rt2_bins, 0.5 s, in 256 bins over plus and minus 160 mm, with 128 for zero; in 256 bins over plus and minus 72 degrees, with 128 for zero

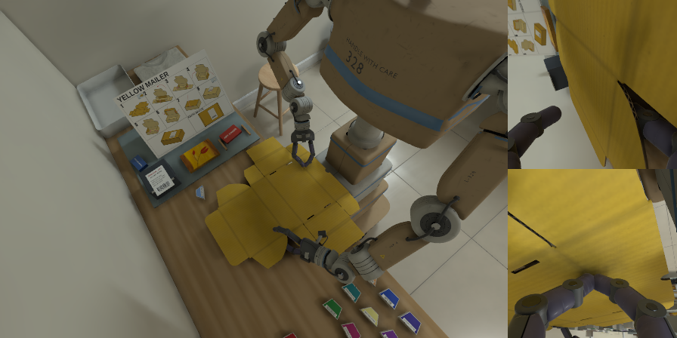R 233 -80 12, 35 55 -76, -84 54 0, 0, tips 0 -4 145, 0 6 146. L 504 105 57, 38 -86 -35, 6 40 -91, 60, tips 0 39 146, 0 -38 147. Base. Camera 615 285 950, -19 -44 -88, -81 57 -11

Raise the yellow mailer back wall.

0 178 173 142 142 119 101 254 128 117 133 128 143 136 128 127 128 128 128 128 132 128 128 128 128 128 128 128 128 128
